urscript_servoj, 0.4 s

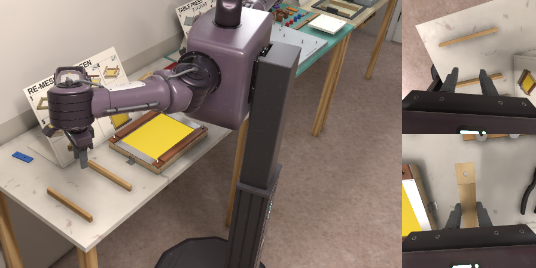R joints 68 98 -99 125 -61 -15 -53, 268 -394 91, 0 0 -100, -24 -97 0, 29. L joints 108 58 -123 120 -71 0 24, 396 253 167, 0 0 -100, 82 -57 0, 42. Torso joints 823. Base. Camera -290 1163 1131, 25 -75 -61, -93 -37 7
servoj([1.1787, 1.7085, -1.7355, 2.1847, -1.0729, -0.2655, -0.9219]) # right
rq_move(188) # right
servoj([1.8834, 1.0179, -2.1381, 2.0869, -1.2346, -0.0053, 0.4173]) # left
rq_move(157) # left
set_torso([0.823])
set_base([0.000, 0.000, 0.0000])

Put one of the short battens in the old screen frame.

servoj([1.1703, 1.4005, -1.6862, 2.2439, -1.1956, -0.3650, -0.5499]) # right
rq_move(255) # right
servoj([1.8842, 1.0202, -2.1383, 2.0905, -1.2349, -0.0067, 0.4181]) # left
set_base([0.000, 0.000, -0.0002])
